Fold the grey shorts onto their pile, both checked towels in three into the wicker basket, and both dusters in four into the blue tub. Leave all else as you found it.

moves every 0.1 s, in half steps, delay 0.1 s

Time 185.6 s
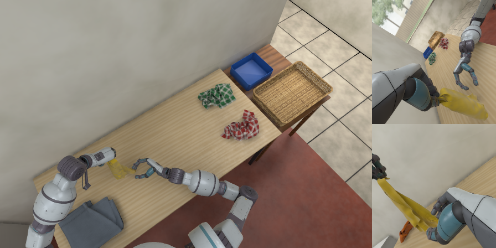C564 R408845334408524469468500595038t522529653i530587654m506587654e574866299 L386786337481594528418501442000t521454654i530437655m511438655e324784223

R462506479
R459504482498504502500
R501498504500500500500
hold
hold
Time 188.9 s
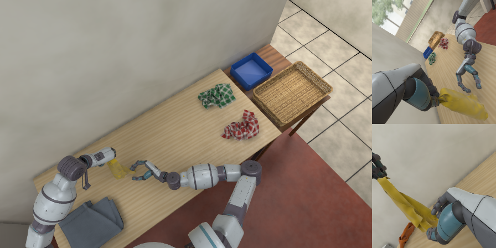C564 R405845332406522474473499596038t522529653i530587654m506587654e577830329 L386786337481594528418501442000t521454654i530437655m511438655e324784223

Re493460523
hold
hold
R502500500
hold
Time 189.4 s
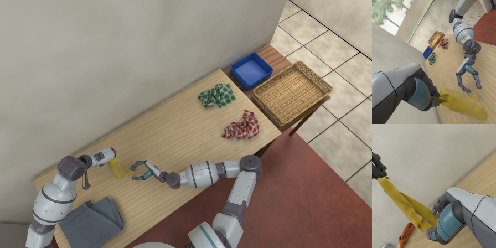C564 R405845332406522474473499596038t522529653i530587654m506587654e575822333 L386786337481594528418501442000t521454654i530437655m511438655e324784223

R500500500
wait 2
R500500500500498500500
R500500500500496498500e504502497
R498500502502494498500e504502497
R498500502502494498500e504500497
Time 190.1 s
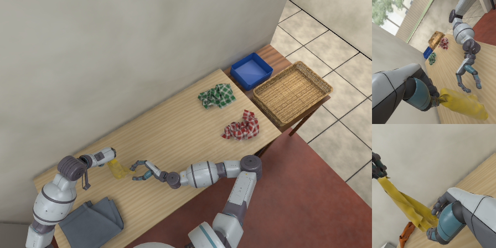C564 R406845332407522472471499596038t522529653i530587654m506587654e576822333 L386786337481594528418501442000t521454654i530437655m511438655e324784223

R498500500501494496500e502498500
R498500500499494496500
R498502500499494496500e500498500
R496500501502494498500
R496500499502492498500e498498502
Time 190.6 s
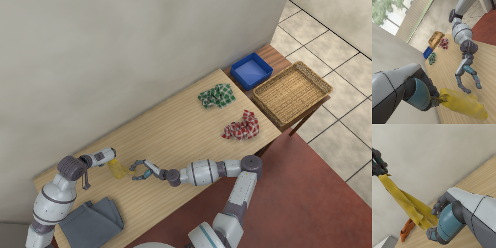C564 R405845332409525467466500594038t522529653i530587654m506587654e576822333 L386786337481594528418501442000t521454654i530437655m511438655e324784223

R496502499501492496500
R496502501501494496500e496496503
R494500501502494498500
R494502499500492498500
R492500499499492496500
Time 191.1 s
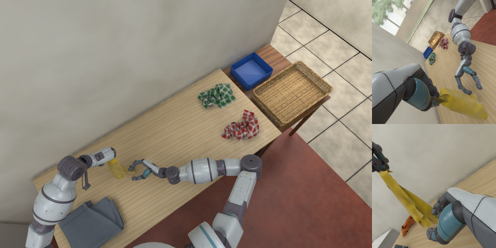C564 R404845332412528462460499592038t522529653i530587654m506587654e575821334 L386786337481594528418501442000t521454654i530437655m511438655e324783223

R492500499501494496500
R491500497502494498500
R490502498502496498500
R487504496
R483502493
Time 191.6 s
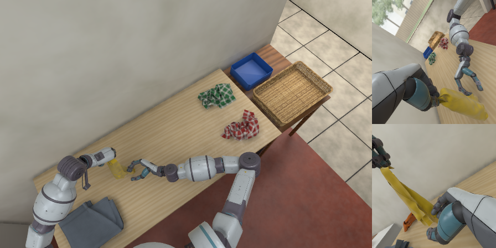C564 R402846331415531457455500589038t522529653i530587654m506587654e573818336 L386786337481594528418501442000t521454654i530437655m511438655e324784223

R481502493
R483500494
R490500498
hold
R500500498
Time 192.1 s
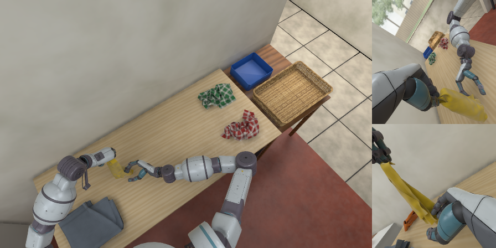C564 R397846330415531457455500589038t522529653i530587654m506587654e569820338 L385786337481594528418501442000t521454654i530437655m511438655e324784223

hold
hold
hold
hold
hold
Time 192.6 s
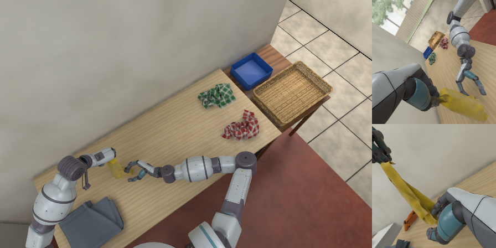C564 R397846329415531457455500589038t522529653i530587654m506587654e569820338 L386786337481594528418501442000t521454654i530437655m511438655e324784223

hold
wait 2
R496500499
R491500495
R489500494
R487502494
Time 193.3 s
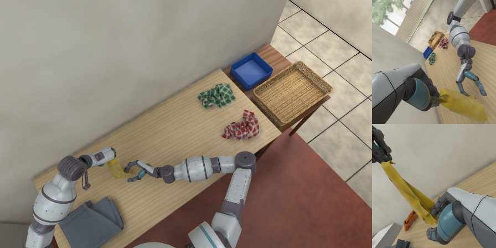C564 R397846329415531457455500589038t522529653i530587654m506587654e568820338 L386786337481594528418501442000t521454654i530437655m511438655e324784223

R487502494
R487500492
R487500492
R485500492
R487500494
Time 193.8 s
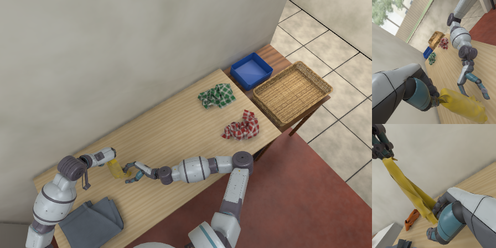C564 R393846327415531457455500589038t522529653i530587654m506587654e564822339 L386786337481594528418501442000t521454654i530437655m511438655e324784223

R489500496
hold
R498500498
hold
hold
hold
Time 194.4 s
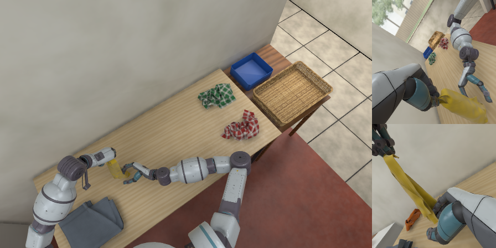C564 R391846326415531457455500589038t522529653i530587654m506587654e562823339 L386786337481594528418501442000t521454654i530437655m511438655e324784223

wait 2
Rt500503500i500499500m500497500
R498500502t500504500i500497500m500496500
R496500503t500504500m500496500
R494500503t500504500i500497500m500496500
R494500503t500504500i500497500m500496500
R497498505m500496500
R497498505t499503500i500497500m500496500
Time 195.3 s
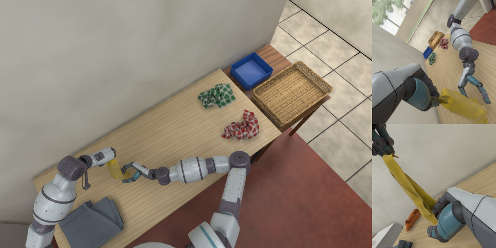C564 R390846327415531457455500589027t522535653i530583654m506581654e561823340 L386786337481594528418501442000t521454654i530437655m511438655e324784223

Rt499503500m500496500
R496500503t500504500i500497500m500496500e495492505
R496500503t500504500i500497500m500495500
R494500503t500504500m500495500
R496500503t500504500i500497500m500495500
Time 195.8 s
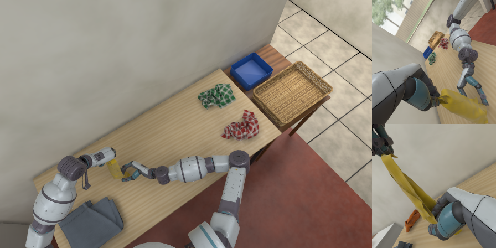C564 R389846328415531457455500589016t522540653i530578654m506574654e560822340 L386786337481594528418501442000t521454654i530437655m511438655e324783223

R496498503t500504500i500497500m500495500
R496498503t500504500i500497500m500495500
Rt500504500i500497500m500495500
Rt500504500i500497500m500495500
Rt500504500i500497500m500495500
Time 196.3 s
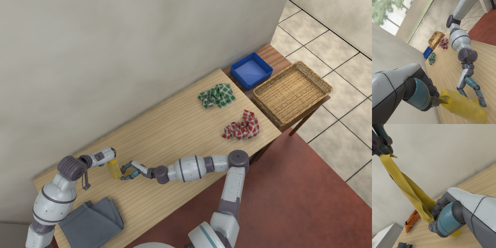C564 R388846328415531457455500589004t522546653i530574654m506566654e559822341 L386786337481594528418501442000t521454654i530437655m511438655e324784223

Rt500504500i500497500m500496500
Rt500504500i500497501
Rt499505500i500496501
Rt499506500i500495500
Ri500493499
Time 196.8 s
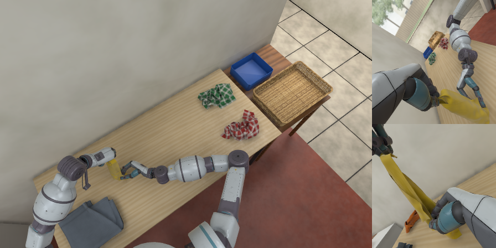C564 R388846328415531457455500589000t522550654i530570655m506562655e559822341 L386786337481594528418501442000t521454654i530437655m511438655e324784223

Rt500502499i500492499
Rt500504499i500495499
Rt501518494i499488495m500494497
R502500500t503532487i499481491m501490494
Rt505543480i499476487m501487492
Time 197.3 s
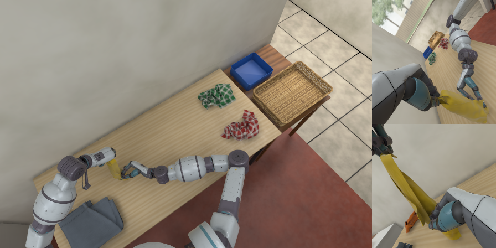C564 R388846328415531457455500589000t521549655i530564655m506561655e559822341 L386786337481594528418501442000t521454654i530437655m511438655e324784223

Rm501488493
Ri498477488
Li498525488
hold
hold
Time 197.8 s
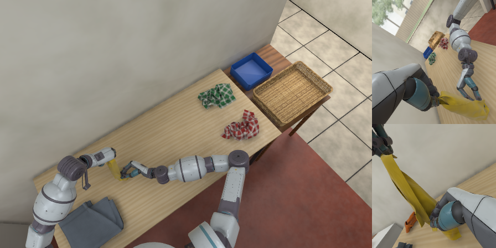C564 R388846328415531457455500589000t519554653i530564655m503560654e559822341 L386786337481594528418501442000t521454654i530437655m511438655e324784223

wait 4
R509500505502498498500 L500500498500494498500
R518498511505498493500 L499498496500488498500
R529494520508498489500 L501498492497484496500
R538492523510498486500 L502496490497478494500
R544490526512498484500 L502498490497474494500
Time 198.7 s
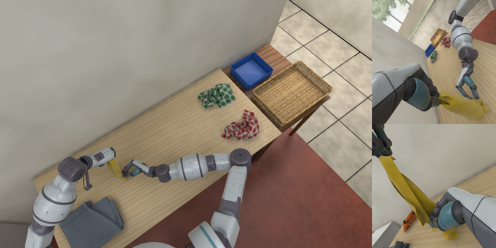C564 R392846330417536457454499589000t519554653i530564655m503560654e562816342 L385786337480594526423501436000t521454654i531437655m511438655e324783222

R549490527511496482500e536414509 L502498488497470494500
R549486529513496482500e533408507 L502498488499470492500
R549480531515498481500e533416501 L500498488499470492500
R549476529515498481500 L500498488499470492500
R547474527515496479500 L500498486499468492500
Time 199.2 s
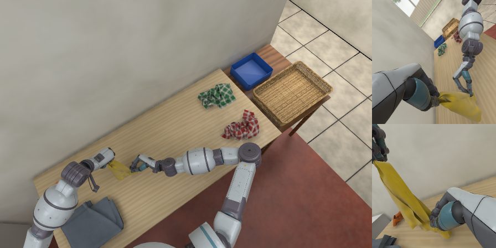C564 R405843338424552461452496588000t519554653i530565655m504560654e571796343 L386786333480596519443504418000t521454654i531437655m511439655e322781219

R544470526513496480500t507537482 L500500486501468492500
R542468524513498482500 L500502486501470494500
R542466522515498481500 L502504488501470494500e497490490
R542462524515498481500 L502502488501468492500
R538458523515498481500 L500502488501468492500
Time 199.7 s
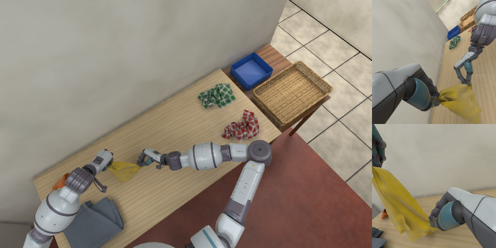C564 R417836345435569468450493586000t519555653i530565655m503560654e579780340 L386786329483598513468507405000t521454654i531437655m511439655e321780217

R535458519515498481500e520458487 L500506486503470493500e499498496
R533456517515498481500e516460487 L500506486503470493500e497496492
R531454516515500481500 L500508486503468493500
R528452514515500481500 L500508486503468493500
R526452512515500481500 L502508488503470493500
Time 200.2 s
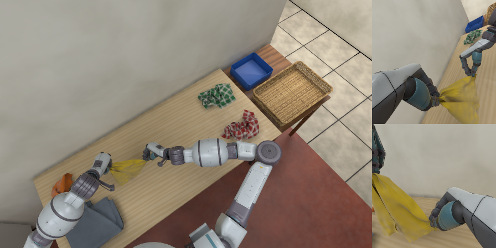C564 R427824350448582477447490584000t519555653i530565655m503560654e585770336 L386787326486598511498511401000t522454654i531437655m511439655e321779215

R524450511515500481500 L500508486503470493500
R519448507515500481500e497466496 L500512486505470495500
R515446506516500483500 L500512486505468495500
R510444502518500483500 L502512486505468495500
R508446501515500481500 L502512486505470495500
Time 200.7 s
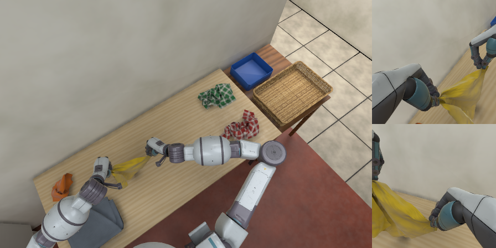C564 R434811353461592489446486583000t519555653i530565655m503560654e586763334 L386790322489599511526514405000t522454654i531437655m511439655e321780216

R506446497515500481500 L502514486505470495500e503498508
R501450496516500483500e477476510 L500514486504472497500
R501454496514500486500e475484510 L500510488504474497500
R501466496510500488500e481488509 L503510491504480497500
R500474498507500493500e487490506 L503506495504486499500m496512493
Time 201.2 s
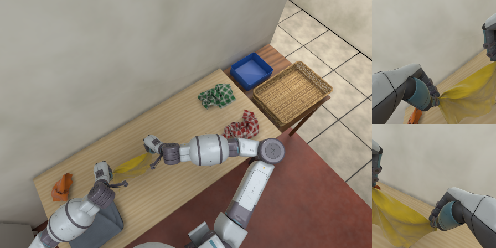C564 R436798353475597502444484581000t519555653i530565655m503560654e581756336 L386793318490599513551517416000t522454654i531437655m511439655e322780218

R500486498e490496503
R500496500502500498500e494500503 Lt505460482
hold
hold
hold
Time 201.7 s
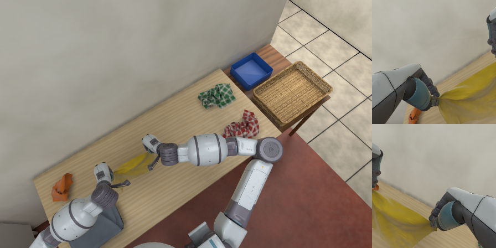C564 R436794353479598506443483580000t519555653i530565655m503560654e579755337 L387794318490598515556518419000t520453654i531437655m503440654e322780219

hold
hold
L500500500500498498500
hold
L498500500500500500500
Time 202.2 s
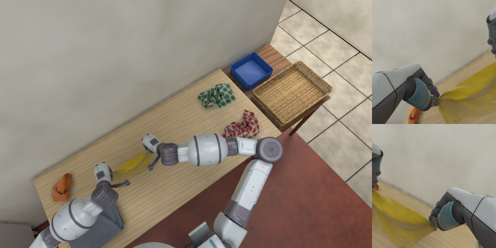C564 R436794353479598506443483580000t519555653i530565655m503560654e579755337 L387794318490598514557517420000t520453654i531437655m503440654e322780219

hold
L500500498
hold
hold
hold
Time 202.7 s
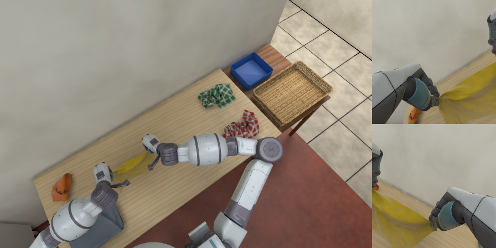C564 R436794353479598506443483580000t519555653i530565655m503560654e579755337 L387794317490598514557517420000t520453654i531437655m503440654e322780219

hold
hold
hold
hold
hold
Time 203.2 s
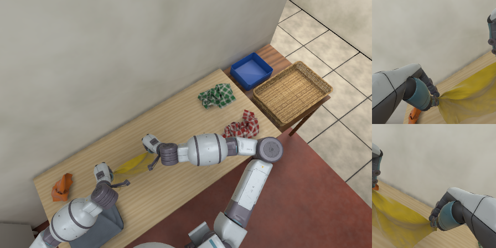C564 R436794353479598506443483580000t519555653i530565655m503560654e579755337 L387794317490598514557517420000t520453654i531437655m503440654e322780219

hold
hold
hold
hold
hold
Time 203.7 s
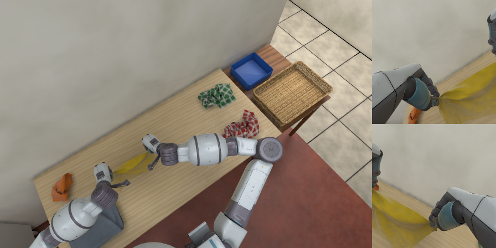C564 R436794353479598506443483580000t519555653i530565655m503560654e579755337 L387794317490598514557517420000t520453654i531437655m503440654e322780219

hold
hold
hold
hold
hold
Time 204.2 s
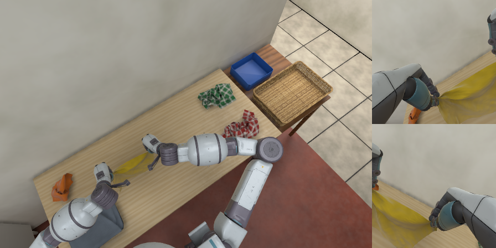C564 R436794353479598506443483580000t519555653i530565655m503560654e579755337 L387794317490598514557517420000t520453654i531437655m503440654e322780219

hold
hold
hold
hold
hold
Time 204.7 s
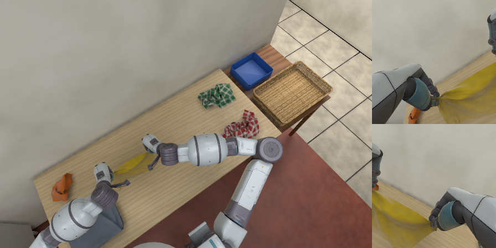C564 R436794353479598506443483580000t519555653i530565655m503560654e579755337 L387794317490598514557517420000t520453654i531437655m503440654e322780219

hold
hold
hold
hold
hold
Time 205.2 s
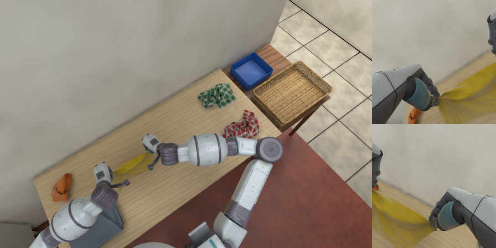C564 R436794353479598506443483580000t519555653i530565655m503560654e579755337 L387794317490598514557517420000t520453654i531437655m503440654e322780219

hold
hold
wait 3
R495496507 L495500507
R488494514 L490502516
R483494523 L483504523
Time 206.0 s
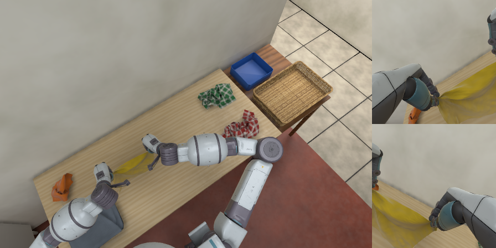C564 R436794353479598506443483580000t519555653i530565655m503560654e579755337 L386794318490598514557518420000t520453654i531437655m503440654e322780219

R478494528 L480504527
R475494532 L477504532
R471492537 L475504536
R468492543e471486510 L470506543e503502508
R465492548 L467506548e503500508
